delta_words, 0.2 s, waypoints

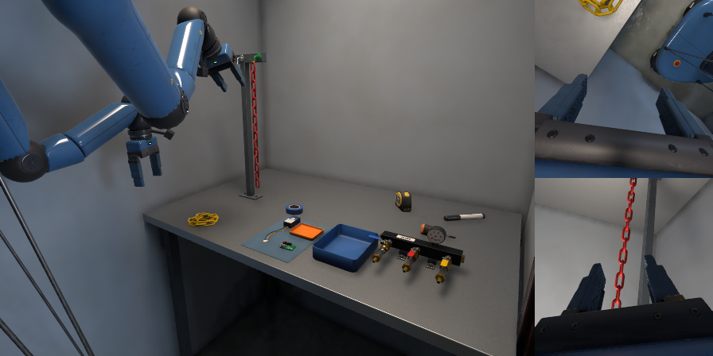R -110 2 1044, 37 71 60, -93 25 28, 54. L -382 276 947, 3 100 2, -19 2 -98, 94. Base. Camera 457, -1 29 96, 100 3 0

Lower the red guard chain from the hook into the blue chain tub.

R right 2 up 30 away 34 tipaway 8 cw 8 tipleft 5 close 3 L right 0 B500500500
